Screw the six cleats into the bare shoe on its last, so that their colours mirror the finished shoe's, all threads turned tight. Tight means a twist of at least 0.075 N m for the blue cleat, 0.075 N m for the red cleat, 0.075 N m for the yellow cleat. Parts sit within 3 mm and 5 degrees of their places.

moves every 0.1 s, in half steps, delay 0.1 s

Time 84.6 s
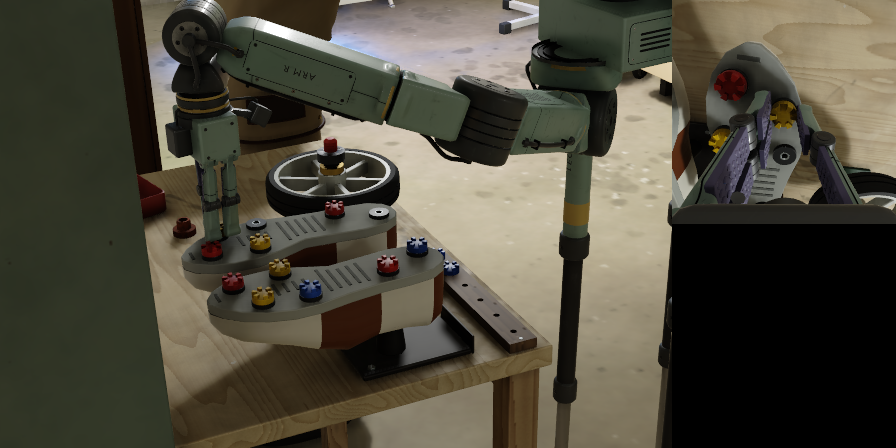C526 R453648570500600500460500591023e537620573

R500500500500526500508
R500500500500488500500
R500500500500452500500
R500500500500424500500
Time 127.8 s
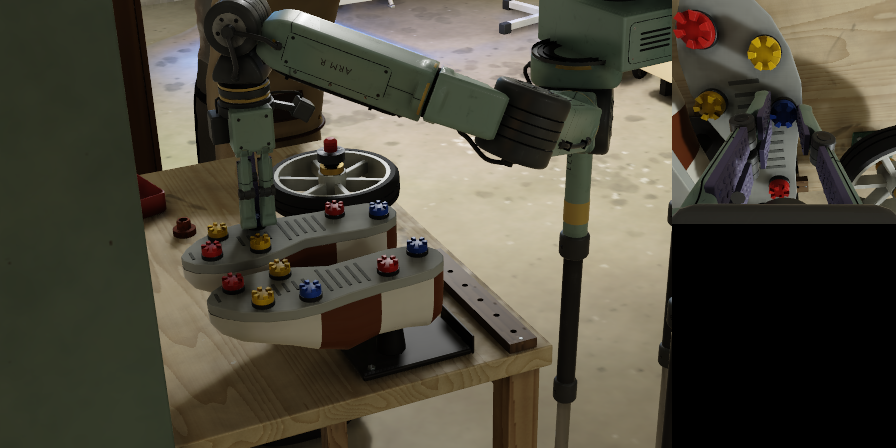C526 R465648577500600500482500598023e549619567

R500500500500508500500
R500502500500468500500
R500500500500438500500
R500500500500412500500e510478505
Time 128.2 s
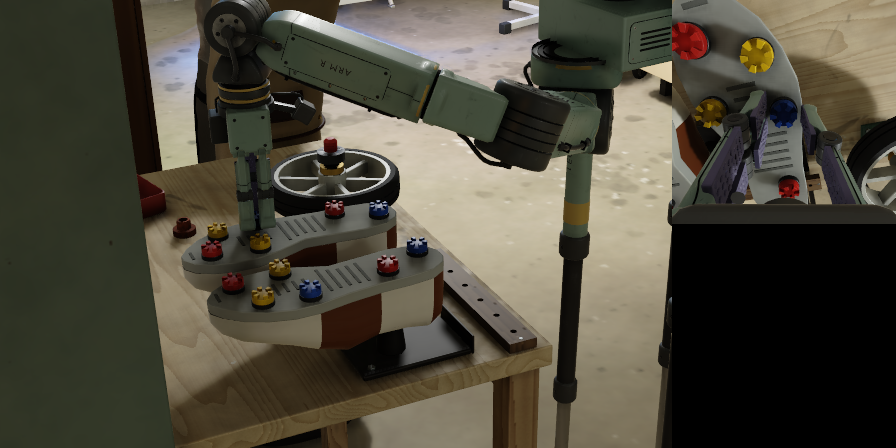C526 R465648577500600500480500598031e548620567

R500500500500400500500
R500500500500394500500
R500500500500394500500
R500500498500404500500
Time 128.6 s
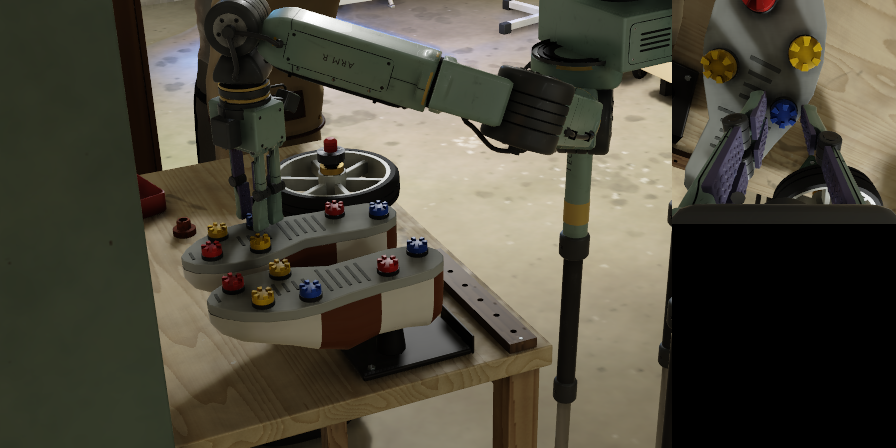C526 R465648577500600500420500560031e550616568

R500500500500420500488
R500500500500450500500
R500500500500478500500
hold
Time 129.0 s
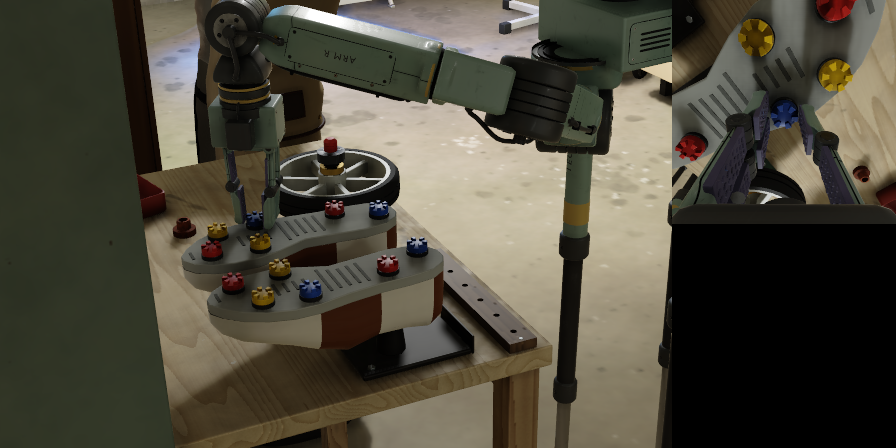C526 R465648577500600500401500517024e551613569

R502500500500498500500
hold
R502498500500500500494
hold
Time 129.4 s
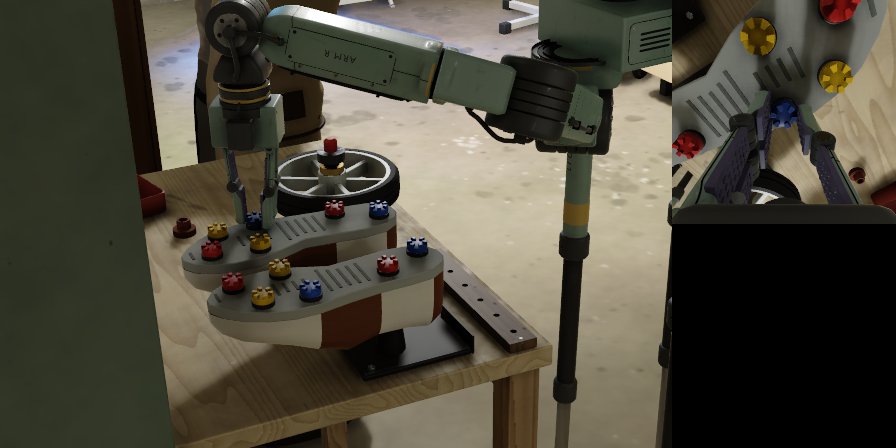C526 R465648577500600500401500515023e551612569

hold
R502500500500532500500
R502500498500566498500
R502500500500594498500
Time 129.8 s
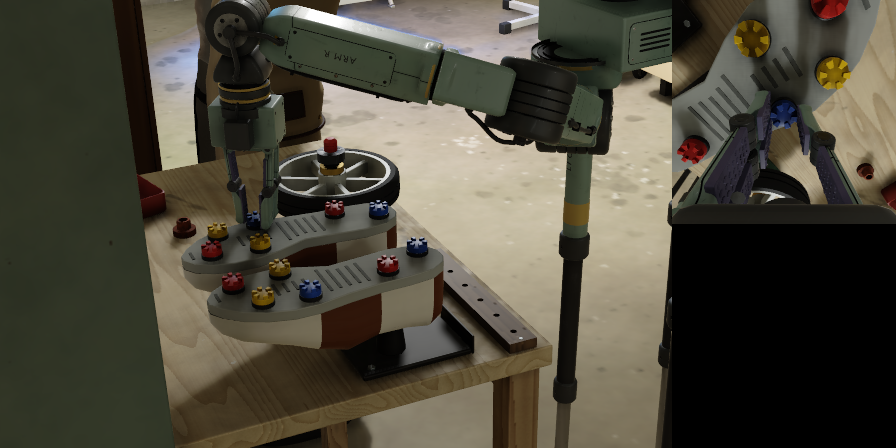C526 R465648577500600500404500529023e551613569

R500500500500606500500
R500500500500600500500
R500500500500584500500
R500500500500570500500
